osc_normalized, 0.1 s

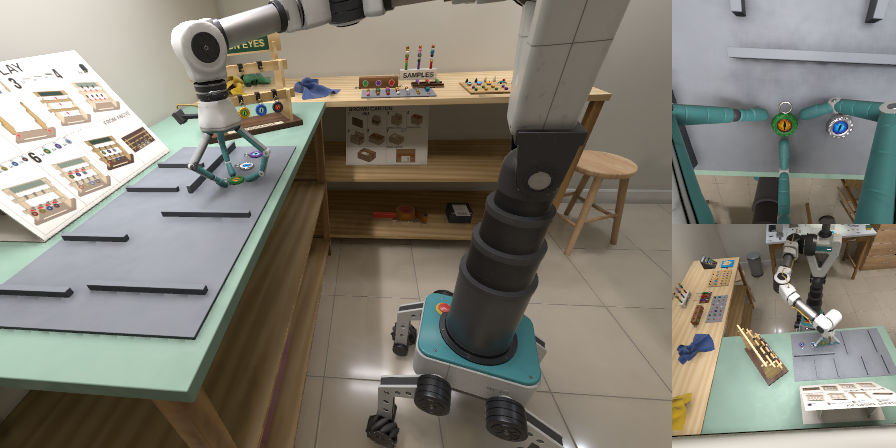R 597 102 806, 0 0 -100, -21 -98 0, 46, tips 0 -29 167, 25 14 168, -25 15 168. Base. Camera 145 608 1143, 31 -75 -58, -93 -35 -5

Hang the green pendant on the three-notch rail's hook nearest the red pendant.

[0.000, 0.000, 0.000, 0.000, 0.000, 0.000, 0.57, 0.000, 0.026, 0.003, -0.025, -0.012, 0.000, 0.026, -0.016, 0.000, 0.000, 0.000, 0.000]
